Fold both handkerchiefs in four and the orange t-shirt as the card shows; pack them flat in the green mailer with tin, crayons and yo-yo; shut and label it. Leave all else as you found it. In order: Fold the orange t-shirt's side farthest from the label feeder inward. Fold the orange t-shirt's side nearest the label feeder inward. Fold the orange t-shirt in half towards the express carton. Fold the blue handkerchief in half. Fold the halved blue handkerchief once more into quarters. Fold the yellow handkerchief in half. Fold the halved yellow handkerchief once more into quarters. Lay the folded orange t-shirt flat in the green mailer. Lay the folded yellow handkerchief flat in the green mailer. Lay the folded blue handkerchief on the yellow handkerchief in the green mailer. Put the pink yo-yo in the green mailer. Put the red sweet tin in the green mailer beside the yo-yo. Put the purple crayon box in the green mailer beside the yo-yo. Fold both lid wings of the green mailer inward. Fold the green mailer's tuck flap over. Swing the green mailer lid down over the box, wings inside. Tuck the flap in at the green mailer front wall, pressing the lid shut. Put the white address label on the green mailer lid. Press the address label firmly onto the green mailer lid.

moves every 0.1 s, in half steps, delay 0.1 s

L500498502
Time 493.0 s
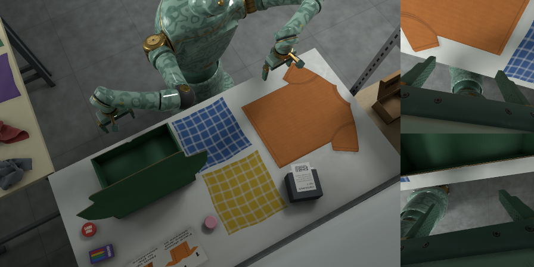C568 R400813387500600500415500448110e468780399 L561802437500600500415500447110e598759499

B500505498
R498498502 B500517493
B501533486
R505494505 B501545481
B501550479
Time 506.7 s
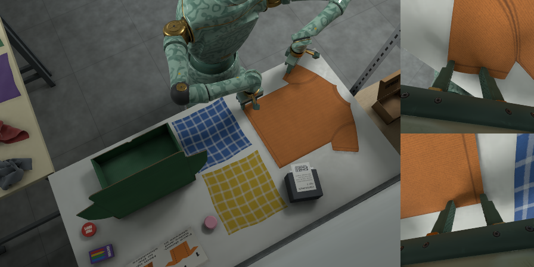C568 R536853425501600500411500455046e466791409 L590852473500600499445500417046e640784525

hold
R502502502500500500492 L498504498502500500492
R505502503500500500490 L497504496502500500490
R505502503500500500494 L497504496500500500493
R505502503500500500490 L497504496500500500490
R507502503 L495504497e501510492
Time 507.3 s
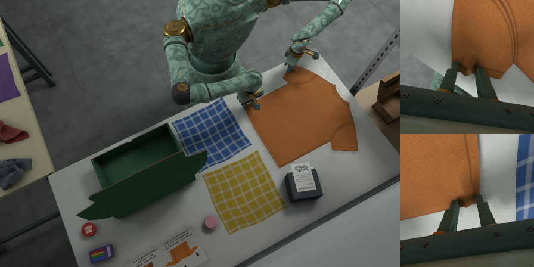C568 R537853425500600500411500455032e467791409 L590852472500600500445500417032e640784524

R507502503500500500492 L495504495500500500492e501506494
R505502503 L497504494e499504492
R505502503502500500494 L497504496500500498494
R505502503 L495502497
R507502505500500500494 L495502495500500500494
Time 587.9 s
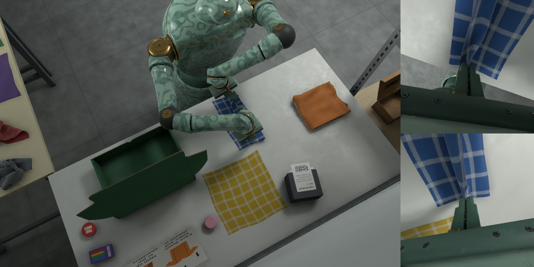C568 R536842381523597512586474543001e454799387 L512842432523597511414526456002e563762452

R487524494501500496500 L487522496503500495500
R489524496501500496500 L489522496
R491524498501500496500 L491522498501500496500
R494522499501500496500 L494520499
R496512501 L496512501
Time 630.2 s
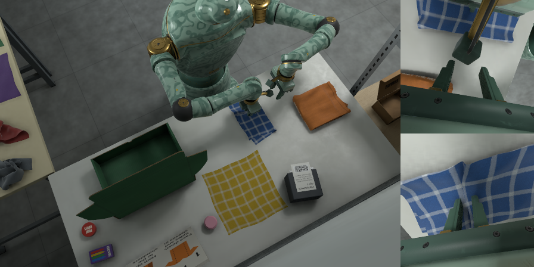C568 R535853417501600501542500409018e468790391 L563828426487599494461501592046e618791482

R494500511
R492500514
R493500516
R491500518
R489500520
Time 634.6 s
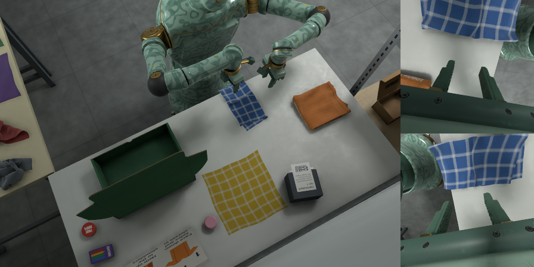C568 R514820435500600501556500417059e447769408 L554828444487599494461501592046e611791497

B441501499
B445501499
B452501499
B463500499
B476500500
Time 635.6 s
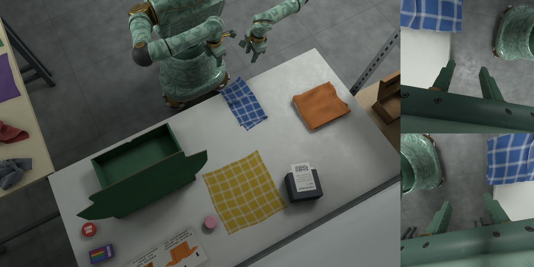C568 R498820466500600501556500417059e430770441 L539828474487599494462501592046e594792530

hold
hold
L522510510496498499504
L547520522492498499508
L558524526490496500500
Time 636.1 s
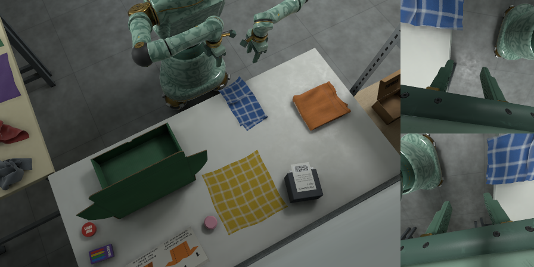C568 R498820466501600501556500417059e430770441 L542829475487599492461503592054e595792531

L555524524492496499504
L553522525492496499500
L553524525492496499504
L555524524491498498500
L555524524491498498504
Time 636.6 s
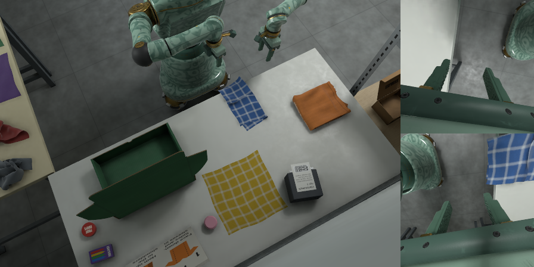C568 R498820466501600501556500417059e430770441 L558836482488598482458511590062e602800549

L555524524492496499500
L551522523492496499500
L531512515494498499500
hold
hold
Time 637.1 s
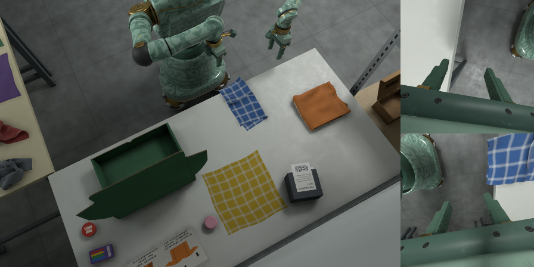C568 R498820466500600501556500417059e430770441 L570841487489596475456518588066e604804565

L498500500
hold
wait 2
R502502502502498498500
R505506505504494497500
R510510508505490495500e500504498
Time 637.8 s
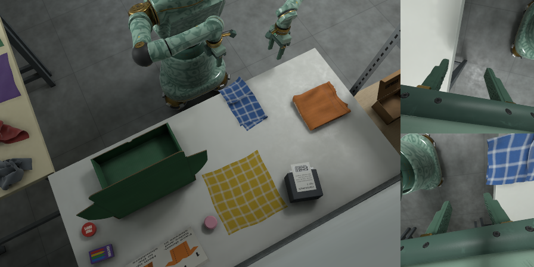C568 R498820466501600501556500417059e430770441 L570841487489596475456518588066e604804566

R515514514507484493500e502506498
R519518517508480488500e501512496
R524522520510478486500e499514494
R527524526513476483500e499520492
R530526533516472479500e502528491
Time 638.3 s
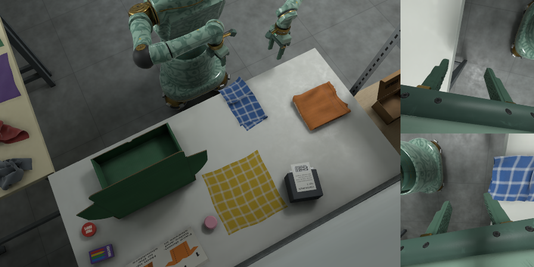C568 R503825469509599509568500427059e431772440 L570841486489596475456518588066e604804566

R535526536518470476500e498528490
R536524542519468472500e501528492
R540522550521468468500e498532490
R542518553522470463500e498534490
R543512557523472459500e501538492
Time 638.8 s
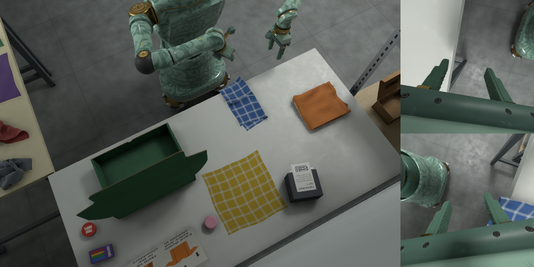C568 R513832480526592530585492449059e431780438 L570841486489596475456517588066e604804565

R543506559524476455500e494540491
R543498557526480451500e495542493
R544490553525484449500e497548492
R545482547525492447500e495548493
R541476537524498445500e493548495
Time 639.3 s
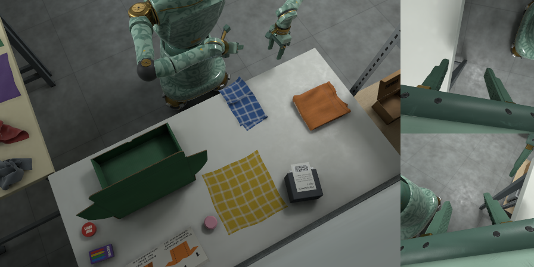C568 R525833495552565556586465462059e431791436 L570841486489596475456518588066e604804566

R539470525522506443500e493548497
R537468512520514445500e491550498
R534470496519522448500e492552499
R529474480513530451500e492552501
R522482467510538455500e491552504
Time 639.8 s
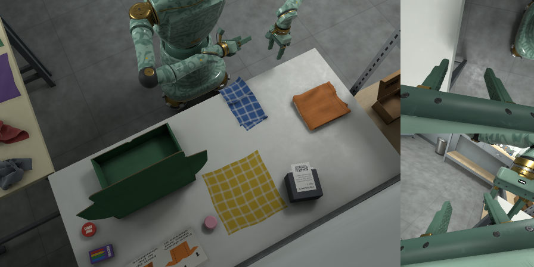C568 R536826500579520558555436446059e430803435 L570841486489596475456517588066e604804565

R516490454507544460500e491552506
R508498444502548467500e491550506
R498508435497552474500
R489518431495556483500
R479528431490556490500e490542512
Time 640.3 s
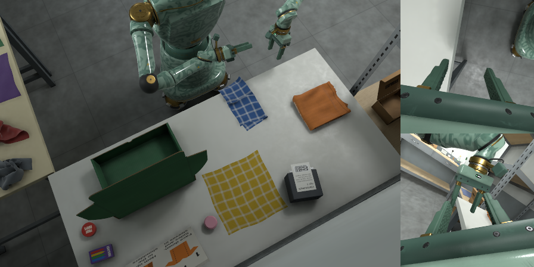C568 R540825486597488520506427431059e427817437 L570841486489596475456517588066e604805565

R471536432487556496500e492538512
R464542435484556503500e492540512
R457546441483554509500e490542514
R450546448482550513500e490538514
R445544457479548518500e490536514
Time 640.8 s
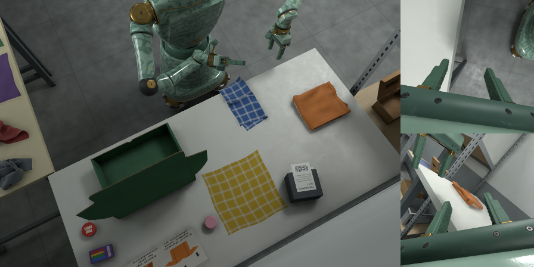C568 R531836468595487471473419448059e424828440 L570841486489596475456517588066e604804565

R444542463479544520500e493534516
R444540472480540522500e493532516
R445536478480536524500e492530514
R448530483480530524500e492526514
R453524486482526524500e492522512
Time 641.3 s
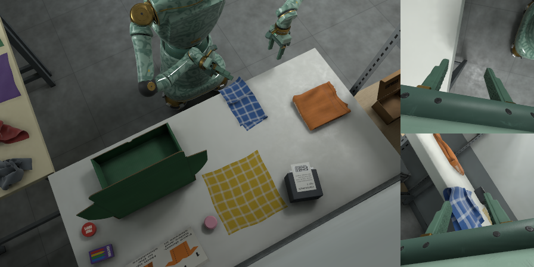C568 R516847459579496439477406476059e421837444 L570841487489596475456518588066e604804566

R455520490484524521500e494520511
R462516495485520519500e494518511
R469512498487514519500e496516509
R473510499491512516500e495512507
R480506500492510510500e497510507
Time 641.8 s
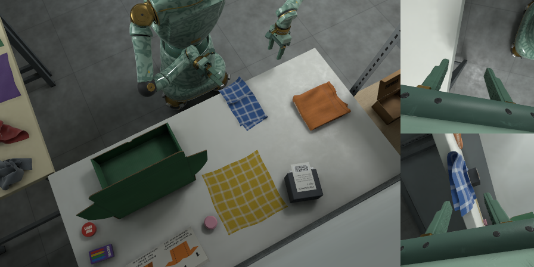C568 R505853457566501425495400494059e419841446 L570841487489596475456518588066e604804565

R488502500495506507500
R494502501
R498500500498502500500
hold
R500498500500500500500
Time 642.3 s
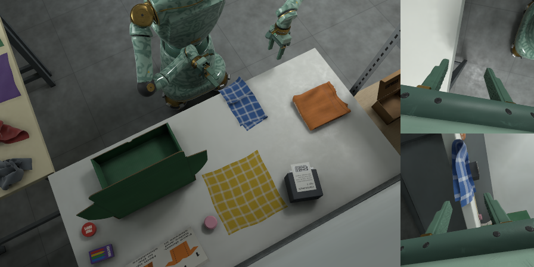C568 R502854457562502422501400498059e419843447 L570841486489596475456518588066e604804566

hold
L489502498500500498492
L455512486495500495500
L420524474492498491491
R498500500 L409528472490498490500
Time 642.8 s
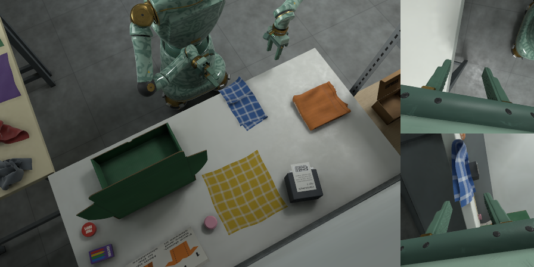C568 R502854457562502422501400498059e419843447 L566843485491596474456520588058e604805563

L414526473490498488492
L420524474490498490500
L426524475490500490492
L435524477490500490500
L441520480490498490491
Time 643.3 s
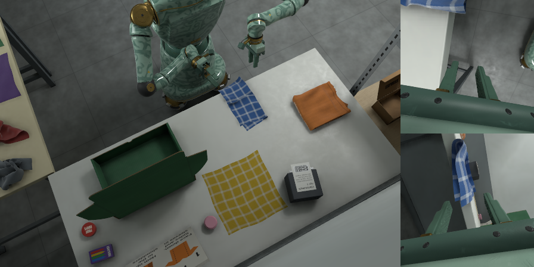C568 R502854457562502422501400498059e418843447 L543850477501594465457532585033e599810541

L452518482490498490500
L461518485488500488500
L469520487479500486500
L474518489470500483503
L477518488467500484500e473542476
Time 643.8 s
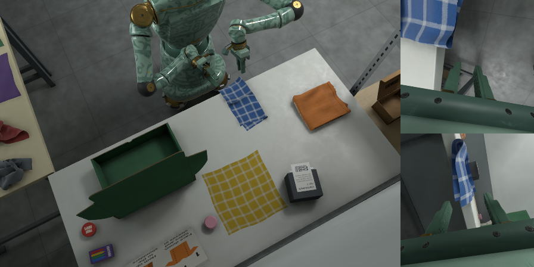C568 R502854457562502422501400498059e418843447 L530856473512588454461547579024e591813525

L480516489467502484500e472548483
L482516491466502482500
L484512493464500482503
L489508494467500484500
L493504495467502484507
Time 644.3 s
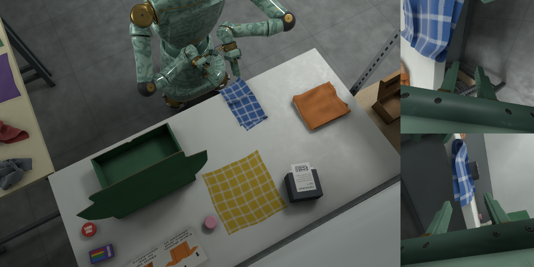C568 R501854457562502422501400498059e418843447 L525861470525565429470575559030e583825520

L495502497469504485500
L496498499473504487508e491512498
L498494498474506489500
L498490498474506489507
L500490498475506488500
